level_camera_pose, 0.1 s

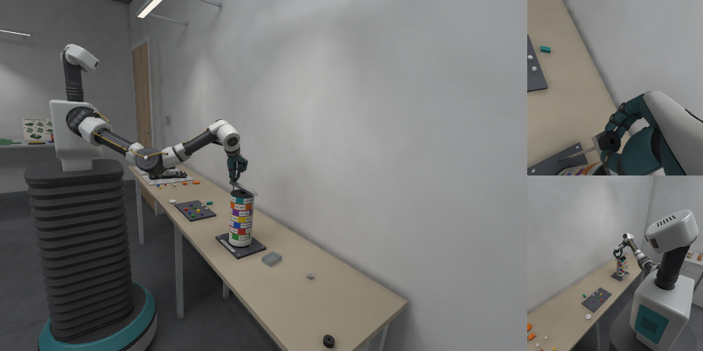R -112 315 1095, 0 100 0, 28 0 96, 21, tips 15 28 124, 24 64 125, 6 64 125, -10 43 56, -22 42 51. Base. Camera 609, 2 26 97, 100 -7 0
R472579524500600500528500596021t500500500i500500500m500500500r500500500l500500500 B500500500

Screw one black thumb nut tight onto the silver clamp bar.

R472579524500600500557500582006t502522493i498489496m500489496r500499500
